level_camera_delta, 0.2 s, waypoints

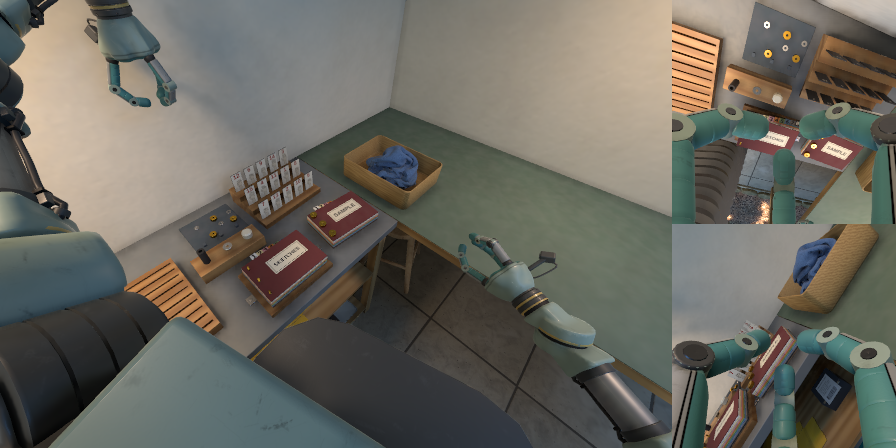R 332 506 382, -39 2 92, 10 99 2, 26, tips 0 -21 146, 18 10 146, -18 11 146. L -380 244 562, 0 100 0, -10 1 100, 27, tips 0 22 133, 19 -11 133, -18 -10 133. Base. Head 28 48. Camera 647, 0 75 66, 100 0 0

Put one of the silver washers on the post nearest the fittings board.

R500500500500500500501t500499499i500500500m500500500 L499559500500500500499t500500500i500500500m500500500 B500500500 E500500
